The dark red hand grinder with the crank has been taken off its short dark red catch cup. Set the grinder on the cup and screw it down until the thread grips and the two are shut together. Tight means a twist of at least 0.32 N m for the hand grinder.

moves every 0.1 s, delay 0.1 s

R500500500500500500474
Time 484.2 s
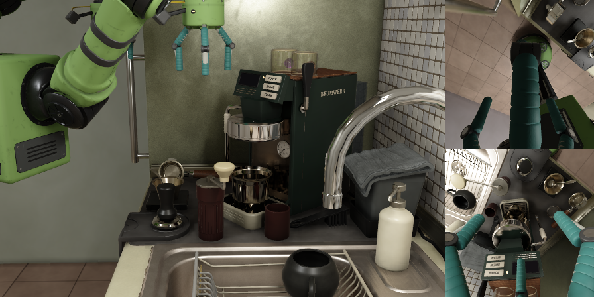C515 R491525493500600500409500542102e473484427 L425525566500600500591500458102e356482565

R500500500500499500500
R500501499500498500500
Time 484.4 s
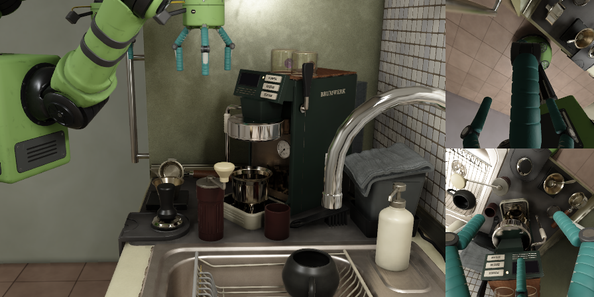C515 R491525493500600500409500542096e473484427 L425525566500600500591500458102e356482565

R500503498500492500500
R501507497500485500500
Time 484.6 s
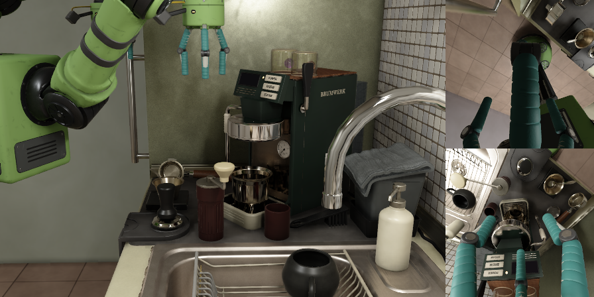C515 R491525493500600500409500541076e473485427 L425525566500600500591500458102e356482565

R501511495500474500500
R502514493500466500500e516523492
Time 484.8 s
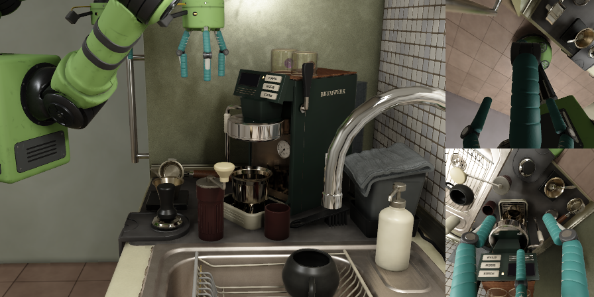C515 R491526492500600500405500530076e475487426 L425525566500600500591500458102e356482565

R502517491500459500500e510520491
R502518490500456500500e502513490
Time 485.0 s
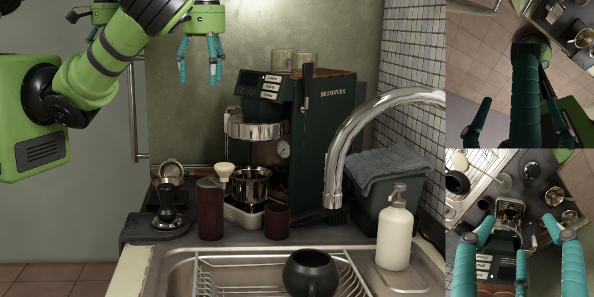C515 R491529491500600500400500507076e478491425 L425525566500600500591500458102e356482565

R501518490500455500500e500512490
R501518491500455500500e500513490
